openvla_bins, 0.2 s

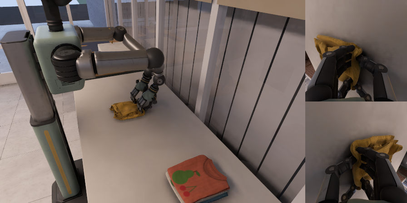R -67 54 1248, -46 81 36, -80 -20 -57, 4, tips 0 -6 141, 23 9 144, 0 16 147, -23 10 145. L -117 -4 1339, -42 86 28, 81 21 56, 6, tips 0 7 142, 23 -12 145, 0 -16 146, -23 -13 145. Base. Camera 754, 1 -83 -55

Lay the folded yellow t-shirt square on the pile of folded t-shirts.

127 127 127 128 128 128 0 128 128 128 128 128 128 128 128 128 128 128 128 127 126 127 128 128 128 0 128 128 128 128 128 128 128 128 128 128 128 128 128 128 128
